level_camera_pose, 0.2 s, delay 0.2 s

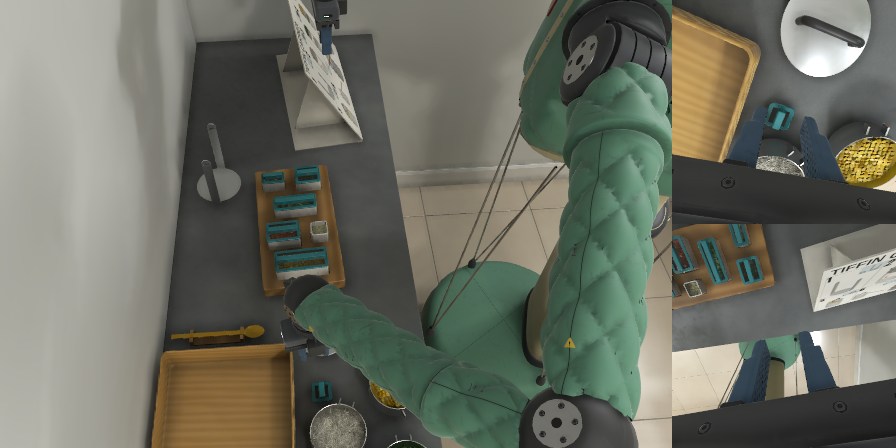R -28 816 1086, 0 100 0, -14 0 99, 30. L -50 1105 497, 0 100 0, 97 0 24, 34. Base. Camera 2017, 0 81 59, 100 1 0
R493704522500600500486500599030 L488776374500600500597500524034 B500500500

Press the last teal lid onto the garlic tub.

L490789363501600500599499511034
